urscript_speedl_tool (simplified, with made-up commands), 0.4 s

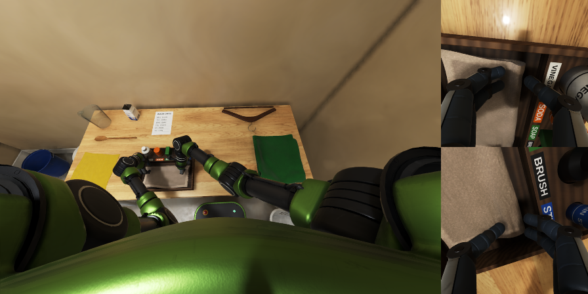R -225 893 300, -9 99 11, 18 -10 98, 27, tips 0 -23 146, 12 22 147, -12 22 147. L -459 894 292, 0 100 0, -4 0 100, 27, tips 0 23 146, 12 -22 147, -12 -22 147. Base. Camera 942, 0 90 44, 100 0 0

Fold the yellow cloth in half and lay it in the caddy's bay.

right: speedl(in_tool([0.004, 0.023, -0.096, -0.04, -0.06, 0.31]), a=5)
right: rq_move(154)
right: set_thumb([0.000, -0.026, 0.000])
right: set_index([0.000, 0.026, 0.000])
right: set_middle([0.000, 0.026, 0.000])
left: speedl(in_tool([-0.026, -0.002, -0.100, 0.00, 0.00, 0.35]), a=5)
left: rq_move(154)
left: set_thumb([0.000, 0.026, 0.000])
left: set_index([0.000, -0.026, 0.000])
left: set_middle([0.000, -0.026, 0.000])
set_base([0.000, 0.000, 0.000])
